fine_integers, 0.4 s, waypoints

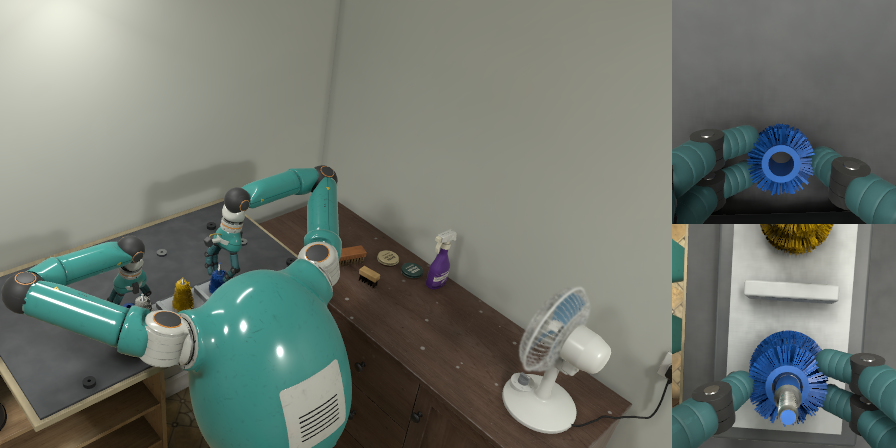R 316 -88 114, -3 24 -97, 99 10 0, 35, tips 0 -26 145, 12 26 147, -12 27 146. L 422 142 28, 18 -2 -98, -8 -100 0, 28, tips 0 23 145, 12 -23 146, -12 -23 146. Base. Camera -915 769 1323, 57 -61 -56, -67 -73 11
31571,-8836,11446,-19753,-21900,-2373,3522,0,-2578,14499,1151,2618,14663,-1152,2690,14649,42245,14201,2820,31162,-1228,2793,2845,0,2294,14511,1151,-2251,14647,-1151,-2270,14629,0,0,0

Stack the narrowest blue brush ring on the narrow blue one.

31570,-8832,11456,-19755,-21895,-2374,11330,0,-7223,14594,1152,6996,14751,-1152,7055,14731,42243,14206,2840,31160,-1228,2796,1348,0,1317,14212,1152,-1544,14464,-1151,-1607,14430,-1,21,1
